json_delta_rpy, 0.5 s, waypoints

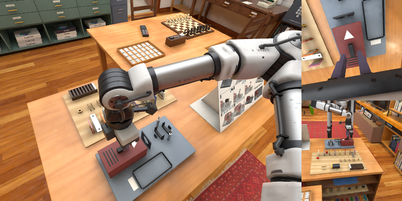R 584 85 143, 0 0 -100, -99 -14 0, 27. Base. Camera 374 137 578, 56 -36 -75, -45 -89 9

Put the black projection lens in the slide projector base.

{"arm": {"position": {"x": -0.1, "y": 0.1, "z": -0.1}}, "base": {"forward": 14.0, "left": 24.6, "turn_left": -1.8}}
